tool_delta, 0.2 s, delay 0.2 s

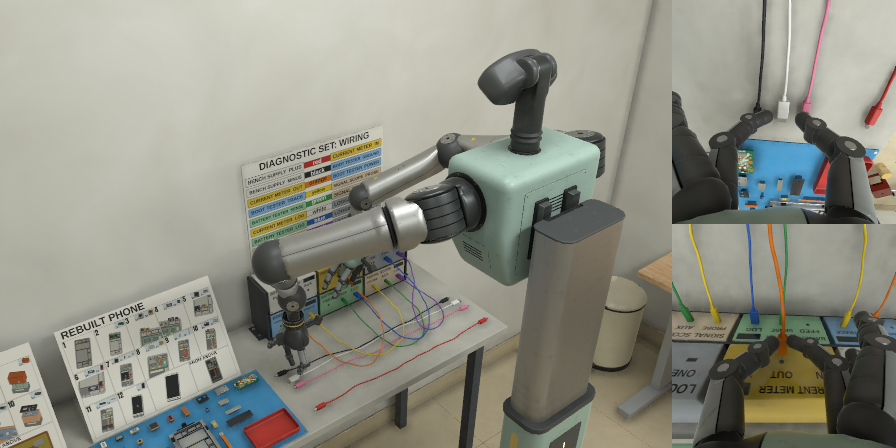R 12 1157 1646, -13 98 16, -75 1 -66, 7, tips 0 -14 144, 23 80 144, 0 10 146, -23 80 144. L -144 1249 1369, -1 100 1, 59 1 -81, 24, tips 0 22 145, 23 -102 129, 0 -20 147, -23 -102 129. Base. Camera 1299, -1 50 86, 100 3 0

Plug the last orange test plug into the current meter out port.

R491498502498501500493t500513495i500499500m500480490r500499500 L500500500500500500501t500500500i500500500m500500500r500500500 B500500500
